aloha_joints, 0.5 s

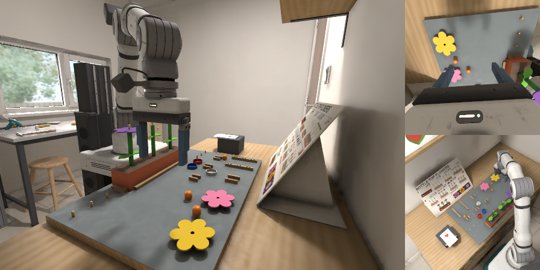R joints 38 29 85 0 66 -127, 519 -354 154, 0 0 -100, -100 2 0, 91. Torso joints 397. Camera 748 -665 281, -39 90 -21, 91 40 2
[0.656, 0.511, 1.489, -0.001, 1.146, -2.211, 0.83, 0.397]

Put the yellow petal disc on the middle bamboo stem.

[0.626, 0.806, 1.158, 0.000, 1.174, -2.181, 0.83, 0.397]
